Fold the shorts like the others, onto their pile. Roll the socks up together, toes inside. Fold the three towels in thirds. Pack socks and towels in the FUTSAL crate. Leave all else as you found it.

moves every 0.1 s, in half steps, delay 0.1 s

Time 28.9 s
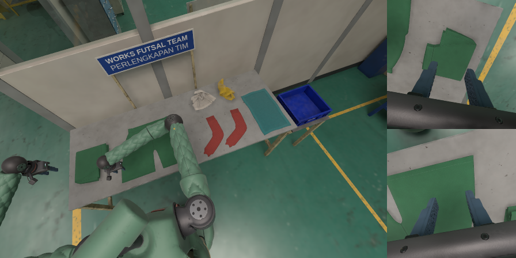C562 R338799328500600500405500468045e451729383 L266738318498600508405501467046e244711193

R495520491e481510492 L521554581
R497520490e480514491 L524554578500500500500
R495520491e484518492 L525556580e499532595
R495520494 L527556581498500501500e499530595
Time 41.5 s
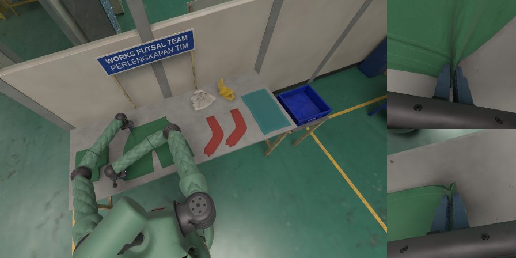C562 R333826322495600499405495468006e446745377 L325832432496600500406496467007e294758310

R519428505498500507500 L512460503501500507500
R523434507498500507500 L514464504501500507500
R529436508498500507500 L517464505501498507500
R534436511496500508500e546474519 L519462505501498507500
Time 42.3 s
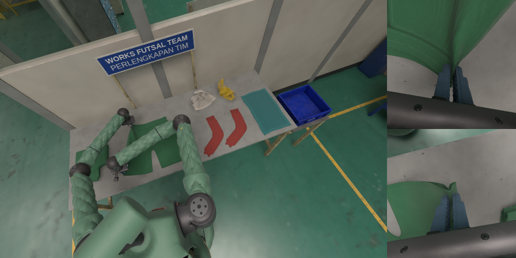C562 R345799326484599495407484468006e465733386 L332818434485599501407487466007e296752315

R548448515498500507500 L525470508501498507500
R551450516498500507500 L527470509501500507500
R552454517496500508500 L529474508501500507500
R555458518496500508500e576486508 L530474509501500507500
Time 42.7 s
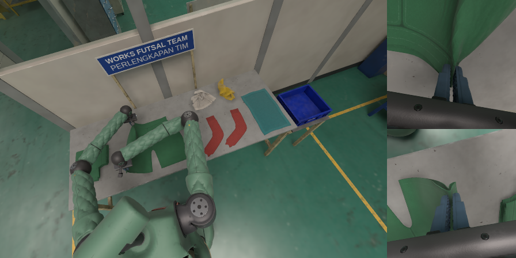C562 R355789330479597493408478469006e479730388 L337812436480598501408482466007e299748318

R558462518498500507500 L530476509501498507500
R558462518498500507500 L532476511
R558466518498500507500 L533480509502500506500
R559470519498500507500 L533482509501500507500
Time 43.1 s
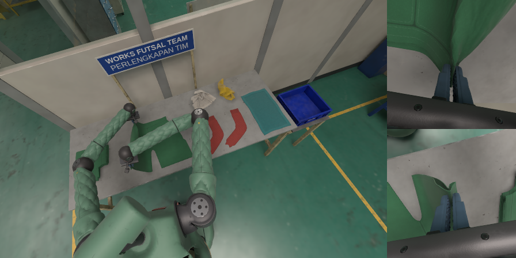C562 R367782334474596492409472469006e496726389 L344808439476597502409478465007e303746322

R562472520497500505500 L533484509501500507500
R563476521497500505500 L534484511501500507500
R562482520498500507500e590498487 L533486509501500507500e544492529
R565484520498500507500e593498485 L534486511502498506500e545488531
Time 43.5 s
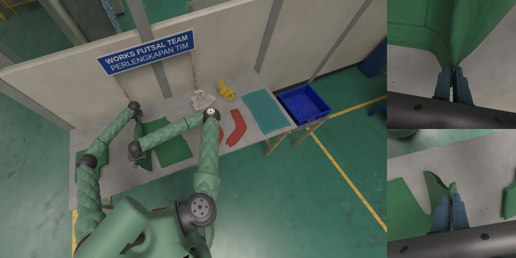C562 R381777339469595490410467470006e515725388 L351806441471596501410474465007e309744327

R565484520498500507500e593500479 L534488511502498506500
R563488518498500507500e591502476 L533492509501500507500
R562492520498500507500 L533494509499500506500
R562498520497500505500 L532496511501500504500
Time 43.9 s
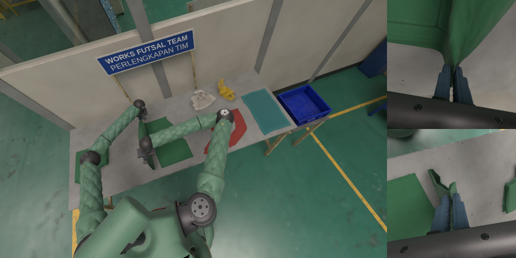C562 R395775344464593488412462471006e535724383 L358804444467594501412470464007e315743331

R562502520497500505500 L532498511502500506500
R562504520498500507500 L533500509501500507500
R563506521498500507500 L533500509501500507500
R565508520498500507500 L533500509502498506500
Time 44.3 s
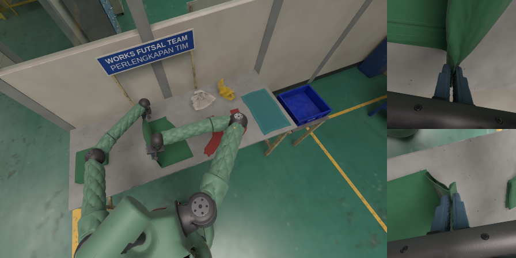C562 R408776349459590486414457471006e554726374 L365805446463593502413466464007e323742335

R563512518499500506500e582504452 L533504509502498506500
R558516518499500506500e573500454 L530506509501500507500
R556520519497500505500e569504452 L530508509501500507500
R558524518497500505500e570506449 L529512508502500506500
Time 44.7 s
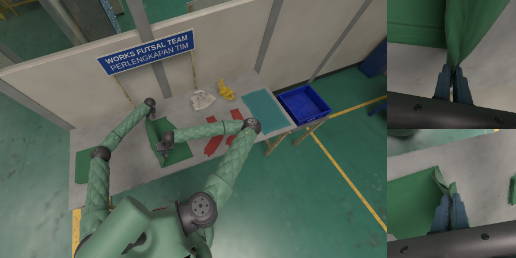C562 R421780353455588485416453472006e571726364 L372806449458591502416462463007e331742338

R558526518498500507500 L530512509502500506500
R555530518498500507500 L527514509501500507500
R552532517498500507500 L529514508501500507500
R551534516498500507500 L525516506502500506500
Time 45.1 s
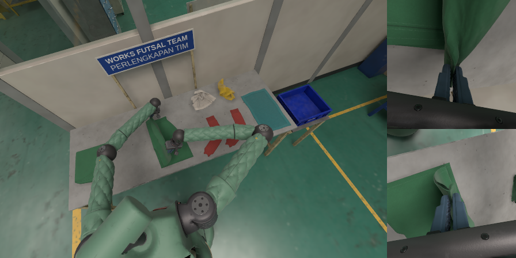C562 R433787358451585483419448473006e585727352 L379810451454589502418458462007e340744341

R539530510499500506500 L519512505501500504500
R528522506498500504500 L512510503
R512510503 L506504501501500502500
hold
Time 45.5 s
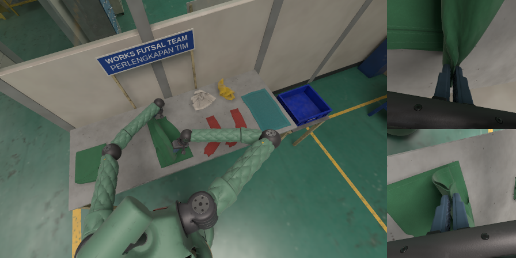C562 R440792360448583482421445474006e591728346 L382813453452588502419456462007e345745342

hold
hold
hold
hold
hold
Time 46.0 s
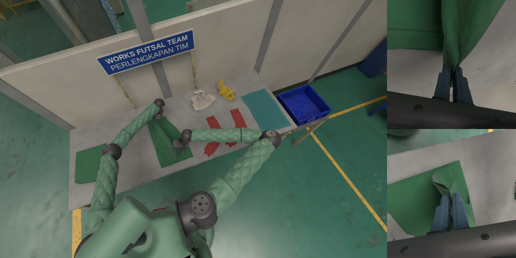C562 R440792360448584482421445474006e591728346 L382813453452587502419456462007e345745342

hold
hold
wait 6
R492490493 L495494494
R483482491502500499500 L489490493
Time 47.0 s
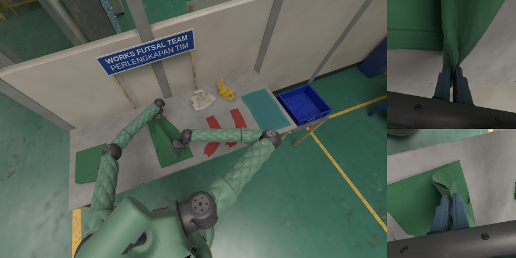C562 R440792360448584482421445474006e590728346 L382813452452587502419456462007e345745342

R470474488502500496500 L481486489500500497500
R462468484e465496536 L477484487499500496500
R458466482500500497500 L476484486e496494501
R459468484502500496500 L477484487500502497500e497494502
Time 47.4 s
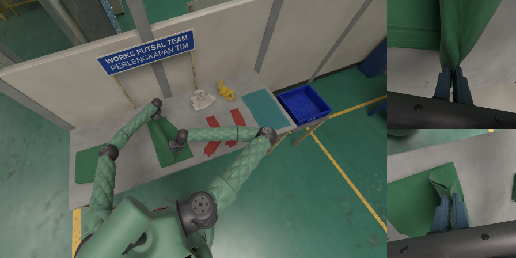C562 R433786358450585483420447473006e584727353 L378810451453588502418457462007e339744340

R458468482502500496500 L480484488499502496500e496494501
R457470481502500496500 L477486487e497500500
R457474481 L476486489500502497500
R455476482500498497500 L478486489499502496500
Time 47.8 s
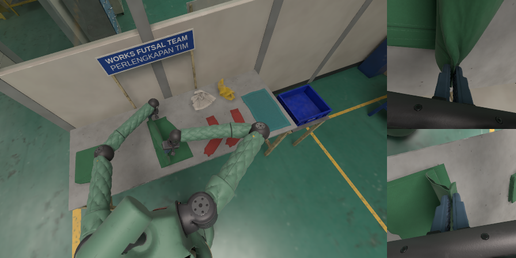C562 R424781355452586484418450473006e575726361 L374808449456590502416459464007e333743338

R452478482502498496500 L476488489
R452480482502500496500 L477488487499500498500
R453482479502500496500 L478488489499500498500
R454482481502500496500 L478488489499500496500
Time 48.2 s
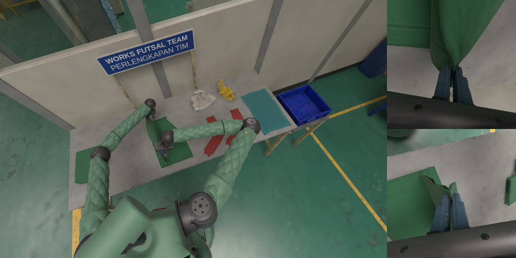C562 R414777351455588485417452472006e563726369 L369806447457590501415460464007e327742337

R454482481503500495500 L478490489
R451484480503500495500 L478490489499500498500
R451486480502500496500e437494533 L478490489499500498500
R453488479502500496500 L480492491498500497500
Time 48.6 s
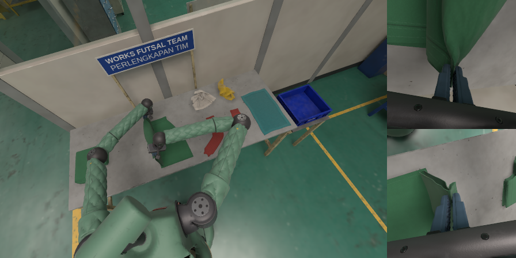C562 R404775348458590486415456471006e550725376 L364805445459591501415462465007e323742335

R461490483 L483494491
R472494487500500497500 L489494493
R487496493 L495494494
hold
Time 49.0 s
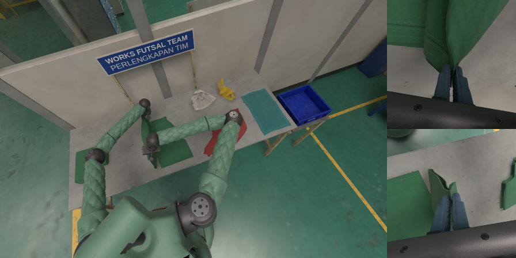C562 R398774346460591487414458471006e542725380 L362804444460592500414462465007e321742334

hold
hold
hold
hold
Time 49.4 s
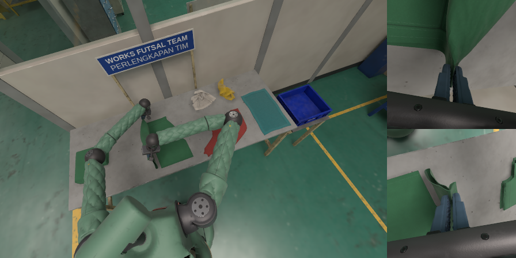C562 R398774346460591487414458471006e542725380 L362804444460592500414462465007e321742334

R496498495 L496498498
R493498495 L495496497
L496496495
R496496495
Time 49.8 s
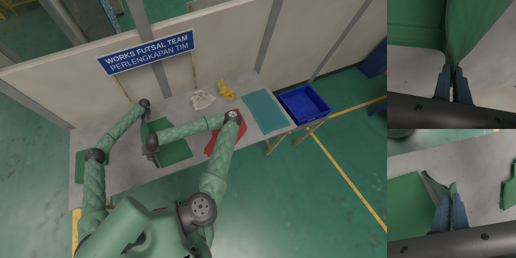C562 R397774346460591487414458471006e541725380 L361804444460592500414462465007e320742334

hold
hold
hold
hold
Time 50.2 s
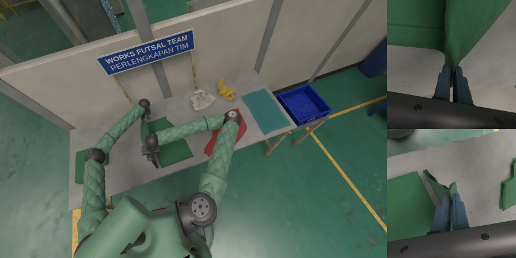C562 R397774346460591487414458471006e541725381 L361804444460592500414462465007e320742334

hold
hold
hold
hold
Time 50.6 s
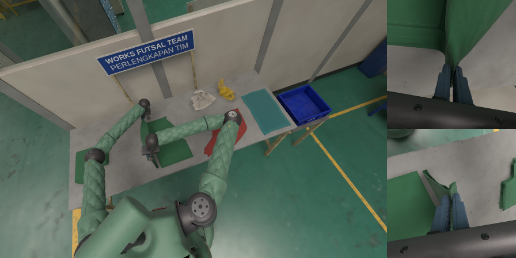C562 R397774346460591487414458471006e541725381 L361804444460592500414462465007e320742334

hold
hold
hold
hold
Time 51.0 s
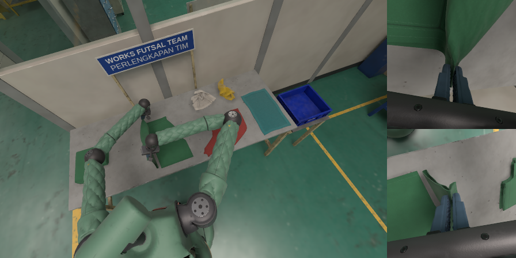C562 R397774346460591487414458471006e541725381 L361804444460592500414462465007e320742334

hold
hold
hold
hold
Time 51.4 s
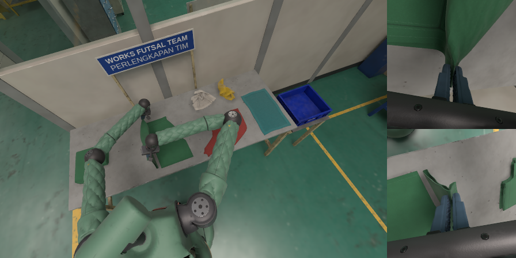C562 R397774346460591487414458471006e541725381 L361804444460592500414462465007e320742334

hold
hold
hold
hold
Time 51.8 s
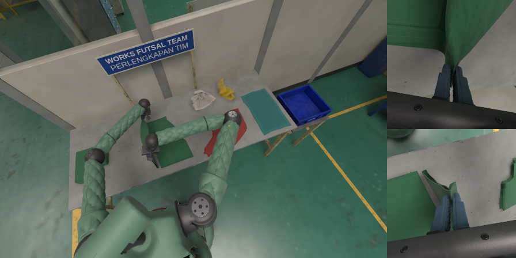C562 R397774346460591487414458471006e541725381 L361804444460592500414462465007e320742334

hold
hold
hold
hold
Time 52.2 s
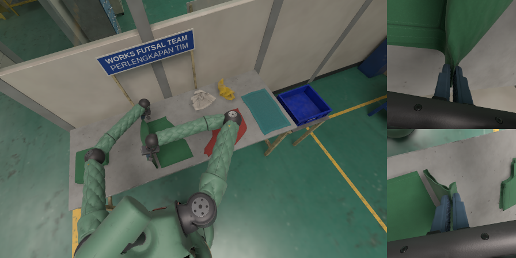C562 R397774346460591487414458471006e541725381 L361804444460592500414462465007e320742334

R500498497
R507504499 L500498497
R514512502 L504500499
R522520505498500501500 L508502501
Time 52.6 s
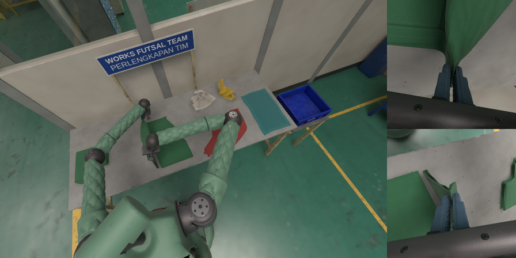C562 R399775346460591487414458471006e543726380 L362805444460592500414462465007e321742334

R527524509500500503500 L512504503501500502500
R534526511498500504500 L515506503e537500517
R535526508498500504500 L515506503501500504500
R535526508499500506500 L515508503
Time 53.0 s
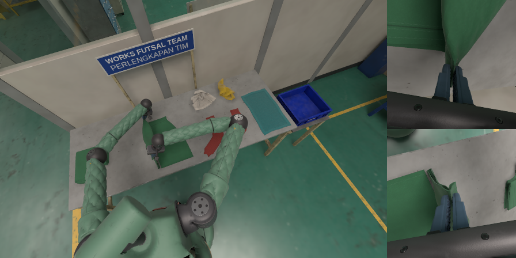C562 R406781349457589485415455471006e553729375 L365806446458591500415461465007e324742335

R533526509499500506500 L518512503502500503500
R534526511498500507500 L517512505504500505500
R534526511 L519512505
R535526508498500504500e544506472 L518512503502500503500
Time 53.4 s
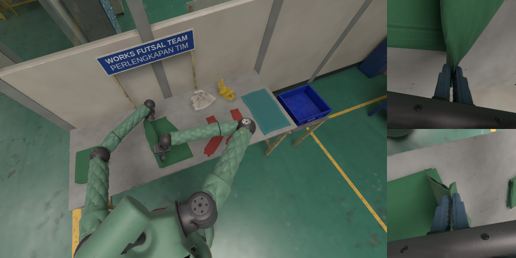C562 R413787351454587484418451472006e563732368 L369810447456590501416459464007e329744337

R532526508498500507500 L515512503501500504500
R533530509 L515512503501500504500
R532528508498500504500 L518510503502500503500
R530528509498500507500 L517512505502500503500
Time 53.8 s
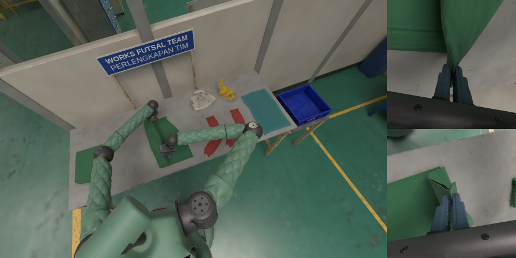C562 R420794354450585483420447472006e572733362 L372813448453588502417457463007e334745338

R530530509 L517514505
R530528509499500506500 L518512503501500504500
R530530509499500506500 L515512503
R532530508499502506500 L517512502502498503500
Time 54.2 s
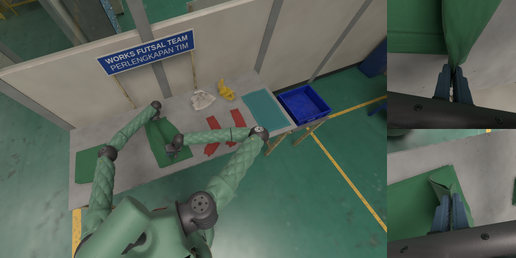C562 R427800356446582482422443473006e580734355 L376816450451587502419455463007e339746340

R529530508497502505500 L515512503502498503500
R529530508497500505500 L515512503501500504500
R530530509498500504500 L515512503
R530530509499500506500e521498481 L515512503501500502500
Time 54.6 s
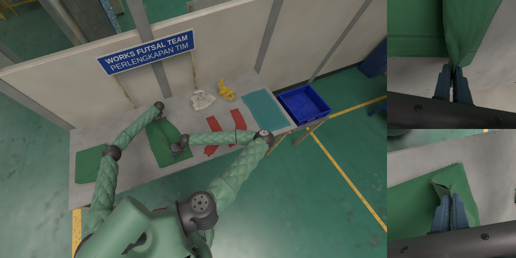C562 R434808359443580481424440475006e586735349 L380820451449586502420453462006e345748341

R529530508499500506500 L515512503502500503500
R529530508498500504500 L515512503501500504500
R529532508498500504500 L517512502
R529532508499500506500 L515512503502498503500
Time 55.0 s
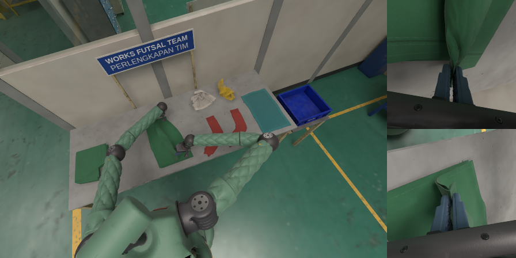C562 R441815361440577480427437475006e591735344 L383823453447585503421452462006e351749342

R529530508499500506500 L515512503502498503500
R530530509498500504500 L517512502
R530530509498500504500 L514512502500500503500
R529530508498500504500 L515512503
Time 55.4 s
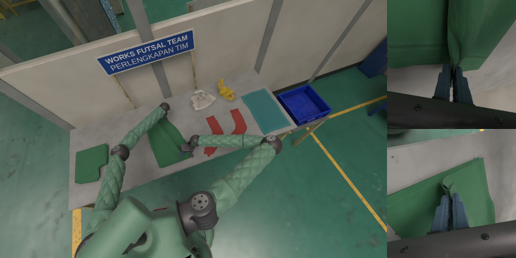C562 R447822363437575479429433476006e594736340 L387827454445584503423450461006e358751343

R529530508499500506500 L517512502501500502500
R531530506499500506500 L515512503501500502500
R530528509498500504500 L515512503500500503500
R523522507498500504500 L511508501
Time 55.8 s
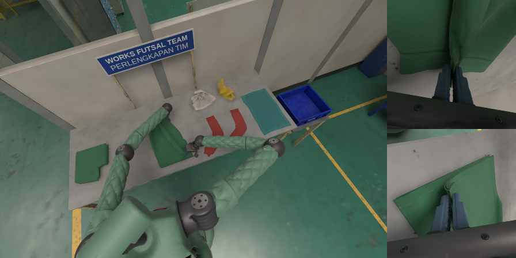C562 R454829366434572478432430477005e597737336 L391830455444583502423449461006e366752343

R517516505 L510506500
R507508499
hold
hold
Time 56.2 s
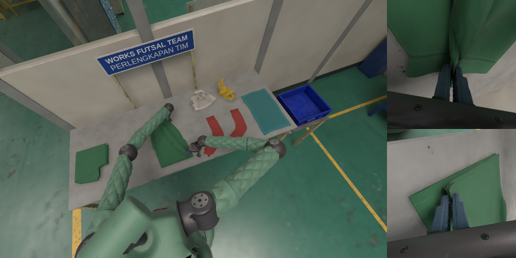C562 R456832367433571477433430477005e598737335 L392831456444583502424449461006e368753343

R500496497
R500496497
hold
hold
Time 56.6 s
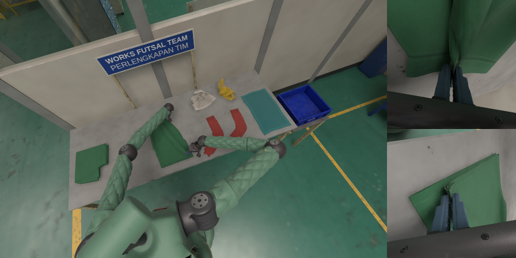C562 R456831367433571478433430477005e598737335 L392831456444583502424449461006e368753343

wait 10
R500498497500500500530 L499496496500500500530
hold
hold
R498496497
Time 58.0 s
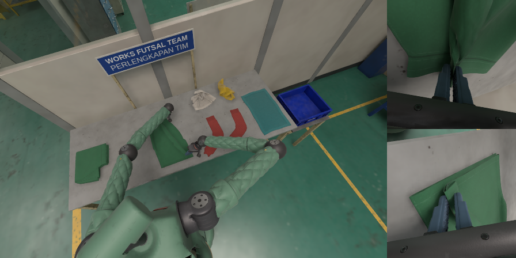C562 R457832366433571478433429477033e598737335 L392831456444583502424449461023e369753343

hold
hold
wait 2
R500496497
R511488501 L509488495
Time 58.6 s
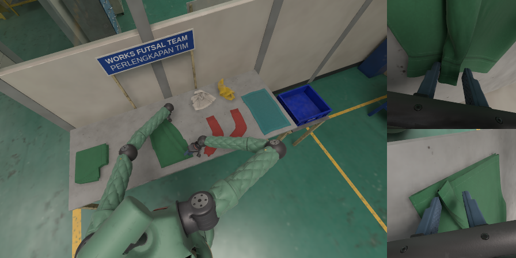C562 R456831366433571477433429477035e598737335 L392831456444583502424449461036e369753343

R523480507 L520476497e555486508
R540466512500500497500 L533456499500500497500
R551454513501500494500 L537442501501502492500
R554446516504500486500 L536434500501504482500
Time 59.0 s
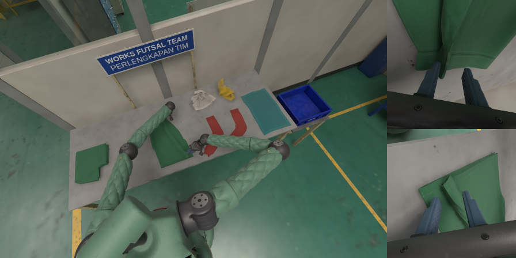C562 R465825369434572478431431477035e603732330 L398824457446584503422451461036e370748345

R550444514507500479500 L529432498500504474500
R537450511507500479500 L519438498500504474500
R526462507506500485500 L510452497499504480500
R514478504504498492500 L507472497500502487500
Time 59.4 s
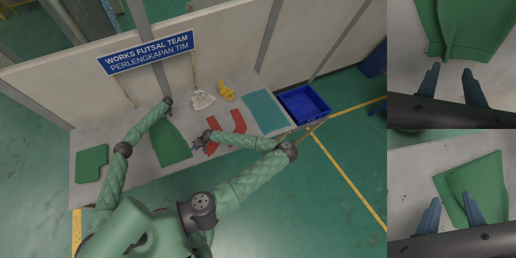C562 R473816372444581481423441474035e607725325 L403812457460592504414465464036e361745345

hold
hold
L500496497
R498496497
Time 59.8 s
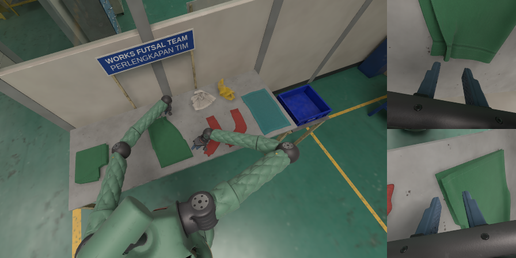C562 R474815373445582481423442474035e607725325 L404811457462593504413466464036e360745345

hold
hold
R488492507502494496520 L488494492499506498520e510492503
R476488522505488493500e471512544 L477490490498514497500e489492499
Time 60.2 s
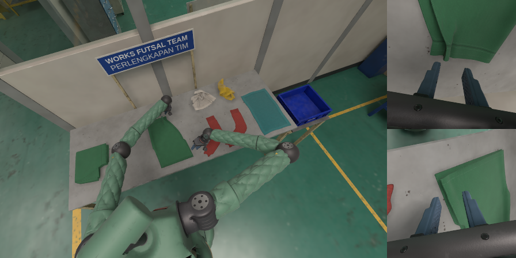C562 R473815373447582481423443472035e606725326 L403811456463593505412466465036e358744345

R460482537508480491500 L462486487497522493500
R452482546510474487500 L454486481494528489500
R446482548512470486500 L448486480494530489500
R446482551512470486500 L451486480496530488500
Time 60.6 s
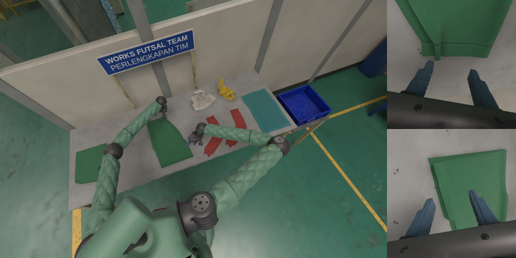C562 R464812382457588478425452455055e596729340 L394809454470595508406471484056e343744341

R447484552512472486500 L455486479494530489500
R449486548512472486500e423510577 L457488481494530489500
R448488550513470487500 L457490481494532489500
R446490551512472486500 L455492482494530489500
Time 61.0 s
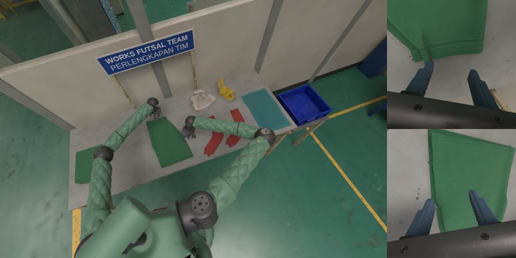C562 R453809394471593478433464436055e581731355 L385807450479597510403479507056e329745336

R446494551512472486500 L457492481494530489500e466498486
R446494551512472486500 L459492481495530491500
R446494551513470487500 L459494481495530491500
R443494551511470488500 L461496483494530489500
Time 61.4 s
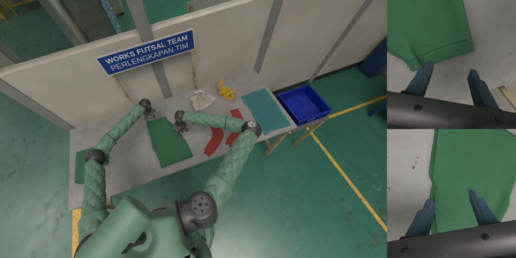C562 R442808406485597480445476420055e565732367 L376806447488599510405486529056e318744332

R438498554511470494500e403502555 L459496481495532494500
R433500557510468497500 L457498481495534497500
R431502558509468498500 L455500482496532498500
R430504556509468498500 L454502481496532498500
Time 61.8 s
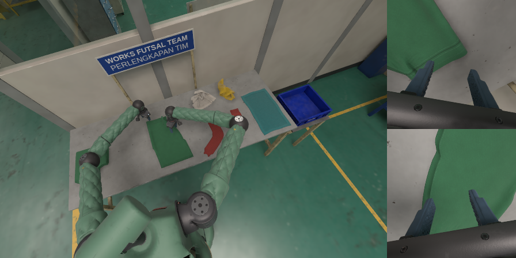C562 R428809418493598484464483408055e547732377 L367806444494600508415491551056e310744327

R425504557510468500500 L454500481496532498500
R426506554510470500500e397508534 L455502482496530498500
R427510556510470500500e394508531 L456504484496530498500
R427512556510468500500e395510525 L458506482496532498500
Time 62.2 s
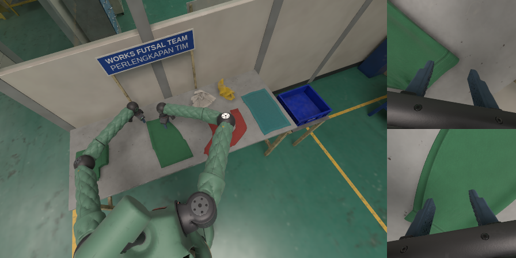C562 R412811431496599489486488402055e528732384 L357808441497600506429494570056e303744323

R430514553510468500500 L461506483496532498500
R433516551510468500500 L463508486496532501500
R439520549510468500500 L469510487496534501500
R445522544510466500500 L473512488496534498500
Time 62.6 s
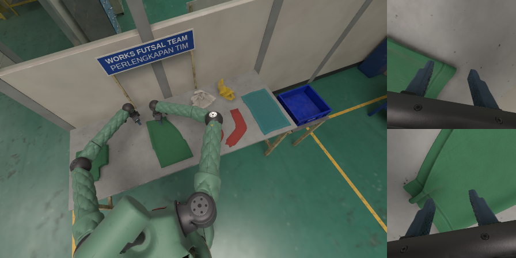C562 R398815442499600494510495401055e510734387 L350810438498600503448497585056e299744320

R456524538510468500500 L478512489496532498500
R464530532510468500500 L488516492496530498500e517504512
R475550523507480499500e429530498 L500526497497520500500
R483568517503490500500e435538493 L508534501500510500500
